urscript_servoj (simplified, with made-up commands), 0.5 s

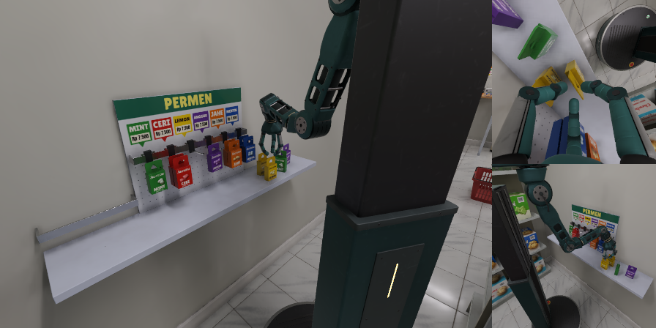R joints -14 14 91 -27 -75 -137, 508 55 136, -1 0 -100, -87 49 1, 26, tips 0 -21 152, 19 11 153, -18 11 153. Torso joints 843. Base. Camera -480 385 508, 90 -19 -38, -22 -98 -3
servoj([-0.2360, 0.2427, 1.5835, -0.4630, -1.3086, -2.3964])
rq_move(210)
set_thumb([0.000, -0.021, 0.152])
set_index([0.019, 0.011, 0.153])
set_middle([-0.018, 0.011, 0.153])
set_torso([0.843])
set_base([0.000, 0.000, 0.0000])

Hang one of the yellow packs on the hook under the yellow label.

servoj([-0.2405, 0.2418, 1.5566, -0.4761, -1.2851, -2.3696])
rq_move(227)
set_thumb([0.000, -0.016, 0.152])
set_index([0.014, 0.008, 0.153])
set_middle([-0.013, 0.008, 0.153])
